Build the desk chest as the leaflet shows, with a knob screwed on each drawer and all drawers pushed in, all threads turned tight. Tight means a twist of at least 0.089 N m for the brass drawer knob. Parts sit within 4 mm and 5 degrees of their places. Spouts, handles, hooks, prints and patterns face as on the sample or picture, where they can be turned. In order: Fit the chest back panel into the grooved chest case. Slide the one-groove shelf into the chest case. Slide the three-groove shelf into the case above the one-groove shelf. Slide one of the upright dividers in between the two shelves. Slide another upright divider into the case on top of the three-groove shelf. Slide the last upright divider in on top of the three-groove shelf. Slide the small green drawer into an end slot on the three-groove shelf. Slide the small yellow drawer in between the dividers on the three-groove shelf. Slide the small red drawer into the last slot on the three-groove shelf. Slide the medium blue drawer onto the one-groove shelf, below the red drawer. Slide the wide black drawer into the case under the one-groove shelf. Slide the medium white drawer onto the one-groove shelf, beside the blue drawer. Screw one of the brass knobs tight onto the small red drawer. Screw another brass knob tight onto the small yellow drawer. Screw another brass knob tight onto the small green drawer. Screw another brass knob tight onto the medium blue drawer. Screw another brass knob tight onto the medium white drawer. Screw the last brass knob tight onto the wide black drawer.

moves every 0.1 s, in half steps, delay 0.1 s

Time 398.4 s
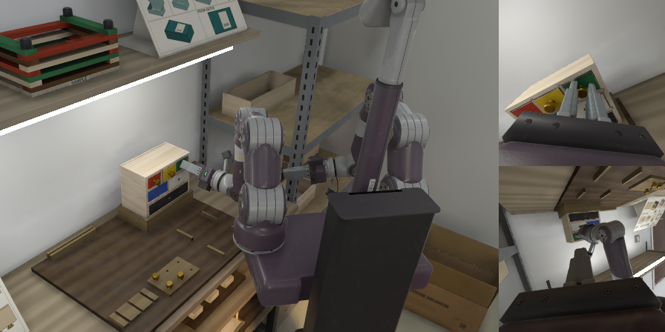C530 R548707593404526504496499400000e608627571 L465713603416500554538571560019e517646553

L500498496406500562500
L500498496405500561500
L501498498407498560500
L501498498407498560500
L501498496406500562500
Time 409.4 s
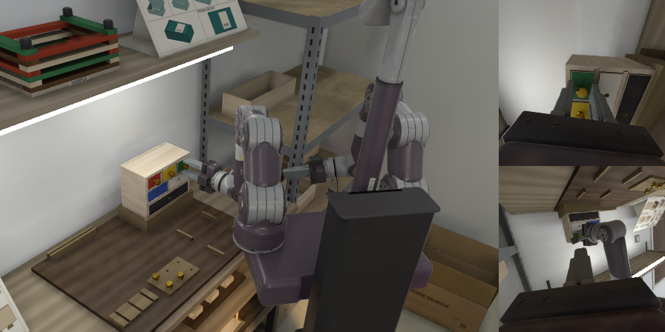C530 R547707593404526504496499400000e608627571 L465713602416499554498600498030e517646556

L501498498595500439500
L501498498595500439500
L501498498595500439500
L501498498595500439500
L501498498584500447486
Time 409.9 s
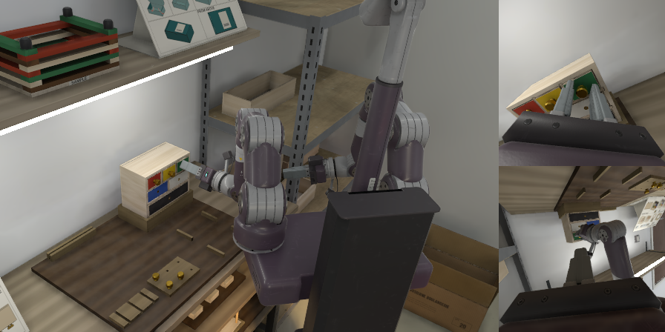C530 R547707593404526504496499400000e608627571 L466713602415499553544555571030e517646553

L501498498520500489500
L501500498449500531500
L501500498413500556500
L499500497405500561500
L499498497405500561500
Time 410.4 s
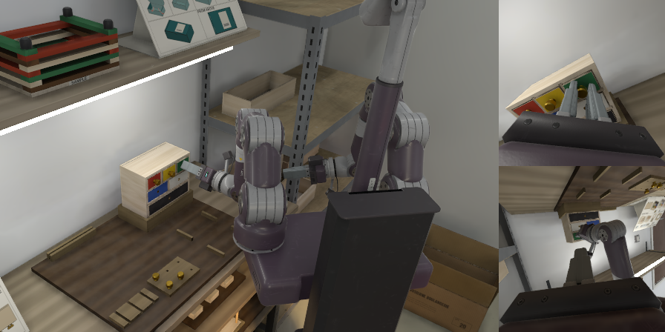C530 R548707593404526504496499400000e608627571 L466713602416499554537570561019e518647553

L499498497405500561500
L500498496405500561500
L500498496405500561500
L501498498407500560500
L501498498407500560500
